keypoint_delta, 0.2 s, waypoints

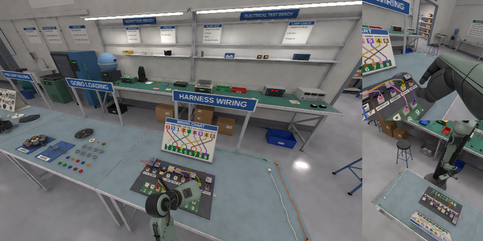R 46 662 377, 7 88 47, 95 -20 22, 4, tips 20 40 149, 21 73 151, 7 53 89, -13 49 80. Base. Head 22 32. Camera 1675, 0 53 85, 100 0 0

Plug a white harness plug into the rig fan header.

R545509487519509482528505480t500499500i500500500m500500500r500500500 E500500
